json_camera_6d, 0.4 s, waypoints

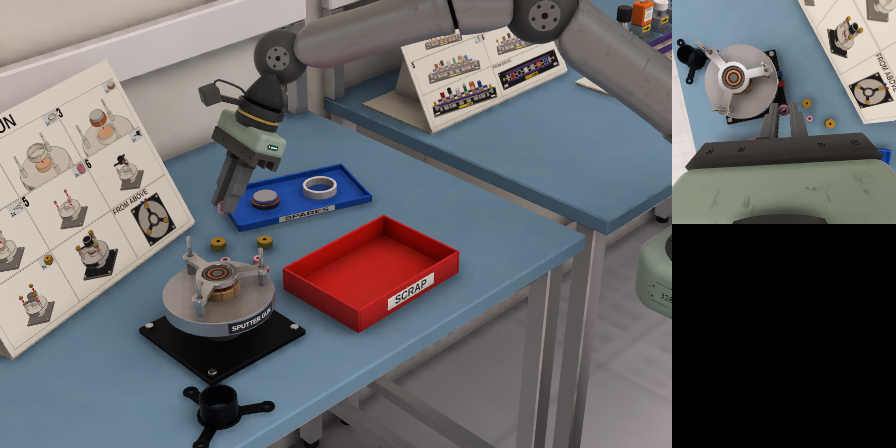R -160 -33 1615, -37 90 22, -58 -41 70, 14. Base. Camera 1810, -2 -86 -51
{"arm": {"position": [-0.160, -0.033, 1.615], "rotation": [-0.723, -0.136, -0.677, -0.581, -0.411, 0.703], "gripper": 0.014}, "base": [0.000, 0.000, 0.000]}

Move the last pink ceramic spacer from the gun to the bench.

{"arm": {"position": [-0.139, 0.028, 1.684], "rotation": [-0.657, -0.091, -0.749, -0.677, -0.367, 0.638], "gripper": 0.000}, "base": [0.000, 0.000, 0.000]}
